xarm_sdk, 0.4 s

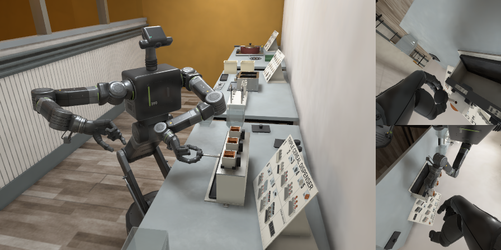R 438 -400 342, 82 28 -51, -32 95 2, 29, tips 15 17 124, 15 78 126, 6 44 74, -10 40 65, -22 39 59. L 475 -53 194, 76 65 -1, -59 69 42, 28, tips 15 -24 124, 24 -67 125, 6 -67 125, -10 -43 56, -22 -42 51. Base. Camera 1384 -723 831, -76 52 -40, 58 81 -4
right.set_servo_cartesian([438.1, -399.8, 341.9, 178.2, 59.6, -163.0])
right.set_gripper_position(258)
right.move_thumb(14.6, 16.5, 124.2)
right.move_index(15.0, 77.7, 125.6)
right.move_middle(6.5, 43.6, 74.4)
right.move_ring(-9.6, 40.4, 65.5)
right.move_little(-21.6, 39.1, 59.3)
left.set_servo_cartesian([474.5, -53.4, 194.1, 90.8, 65.0, 131.1])
left.set_gripper_position(249)
left.move_thumb(15.4, -23.9, 124.0)
left.move_index(24.2, -66.7, 125.3)
left.move_middle(5.8, -67.2, 125.1)
left.move_ring(-10.0, -43.1, 55.8)
left.move_little(-21.7, -41.6, 51.1)
base.move(0.0, 0.0, 0.0)

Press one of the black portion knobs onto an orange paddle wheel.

right.set_servo_cartesian([438.2, -399.7, 341.9, 178.3, 59.6, -163.0])
right.set_gripper_position(257)
right.move_thumb(14.7, 16.3, 124.3)
right.move_index(15.0, 77.9, 125.6)
right.move_middle(6.4, 43.5, 73.6)
right.move_ring(-9.6, 40.4, 65.6)
right.move_little(-21.2, 39.2, 58.9)
left.set_servo_cartesian([476.7, -50.5, 192.5, 86.6, 64.7, 128.1])
left.set_gripper_position(118)
left.move_thumb(17.3, -51.4, 115.1)
left.move_index(22.1, -51.3, 120.5)
left.move_middle(5.2, -53.8, 119.9)
left.move_ring(-10.1, -43.4, 55.6)
left.move_little(-21.1, -40.7, 51.8)
base.move(0.0, 0.2, 0.0)
